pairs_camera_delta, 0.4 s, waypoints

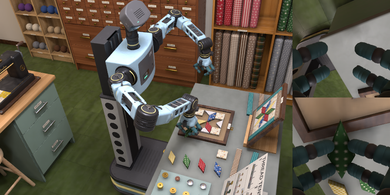R 228 188 1606, 9 76 64, 80 33 -50, 15, tips 19 -15 109, 19 15 110, -19 15 109, -19 -15 109. L 371 -151 1932, 9 76 64, 70 41 -58, 30, tips 19 23 109, 19 -23 109, -19 -23 109, -19 24 110. Base. Camera 1250, -10 -76 -64

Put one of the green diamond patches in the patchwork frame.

R: position x=+61 y=-25 z=+20 rotation rx=+3.6 ry=+31.5 rz=+25.9 grip=-15 thumb thumb_x=+0 thumb_y=+4 thumb_z=-3 index index_x=+0 index_y=-7 index_z=-4 middle middle_x=+0 middle_y=-6 middle_z=-4 ring ring_x=+0 ring_y=+6 ring_z=-4 | L: position x=+0 y=+0 z=+0 grip=+1 thumb thumb_x=+0 thumb_y=+0 thumb_z=+0 index index_x=+0 index_y=+0 index_z=+0 middle middle_x=+0 middle_y=+0 middle_z=+0 ring ring_x=+0 ring_y=+0 ring_z=+0 | base forward=+0 left=+0 turn_left=+0.0
